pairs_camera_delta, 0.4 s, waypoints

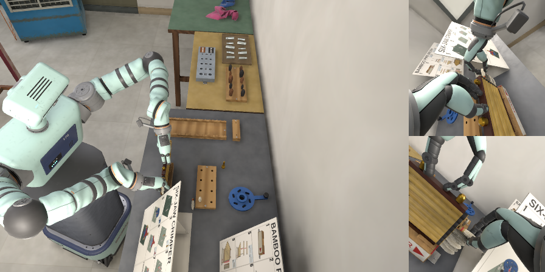R -157 202 1028, 23 53 82, 97 -11 -20, 6, tips 13 28 105, 17 47 106, 4 47 105. L -156 86 1061, -7 58 81, -31 -79 53, 20, tips 13 -23 105, 18 -55 105, 4 -56 105. Base. Camera 1063, 5 -62 -78

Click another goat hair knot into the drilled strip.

R: position x=-1 y=-6 z=+5 rotation rx=-1.4 ry=+1.5 rz=+2.2 grip=-6 thumb thumb_x=+2 thumb_y=+17 thumb_z=-6 index index_x=-1 index_y=-10 index_z=-4 middle middle_x=+0 middle_y=-5 middle_z=-3 | L: position x=+0 y=+5 z=+5 rotation rx=+0.7 ry=-0.1 rz=+0.2 grip=+8 thumb thumb_x=+0 thumb_y=+0 thumb_z=+0 index index_x=+1 index_y=-18 index_z=+2 middle middle_x=+0 middle_y=+0 middle_z=+0 | base forward=+0 left=+0 turn_left=+0.0
